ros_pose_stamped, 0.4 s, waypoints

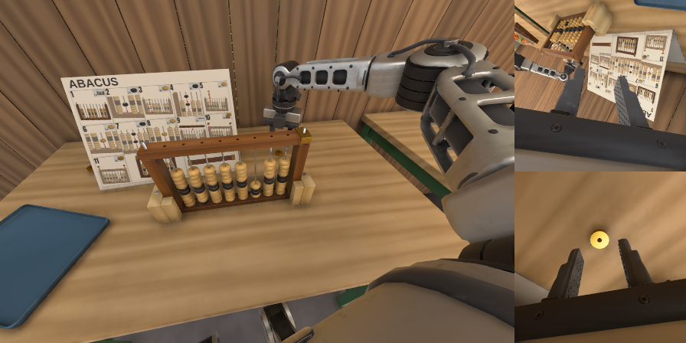R 543 -298 55, 0 -1 -100, -71 -71 1, 43. L 388 392 271, 20 -81 -55, 86 41 -29, 36. Base. Head -23 44. Camera 116 -32 395, 66 -28 -70, -39 -92 0
right_pose: {position: {x: 0.5426, y: -0.2979, z: 0.0553}, orientation: {x: 0.924, y: -0.382, z: 0.000, w: 0.003}}
right_gripper: {position: 0.0434}
left_pose: {position: {x: 0.3876, y: 0.3917, z: 0.2710}, orientation: {x: 0.410, y: 0.778, z: -0.355, w: 0.317}}
left_gripper: {position: 0.0364}
base: {forward: 0.0000, left: 0.0000, turn_left: 0.000}
head: {pan: -0.400, tilt: 0.769}

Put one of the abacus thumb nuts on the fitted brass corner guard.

right_pose: {position: {x: 0.5433, y: -0.2978, z: 0.0142}, orientation: {x: 0.924, y: -0.382, z: 0.000, w: 0.003}}
right_gripper: {position: 0.0374}
left_pose: {position: {x: 0.3873, y: 0.3916, z: 0.2709}, orientation: {x: 0.411, y: 0.778, z: -0.355, w: 0.317}}
base: {forward: -0.0001, left: 0.0000, turn_left: 0.000}
